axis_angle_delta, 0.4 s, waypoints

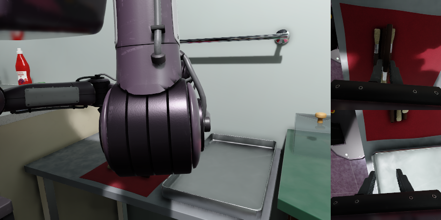R 323 -151 832, 0 0 -100, 100 -3 0, 46. L 385 51 775, 0 0 -100, 100 -3 0, 15. Base. Camera -218 -392 1104, 86 44 -25, 44 -90 -4

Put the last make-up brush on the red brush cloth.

right position: 0.0 0.0 0.0
left position: -0.1 -0.6 -1.6; rotation: -1.00 -0.06 0.02 0.1; gripper: 1.0
base: 0.0 0.0 0.0
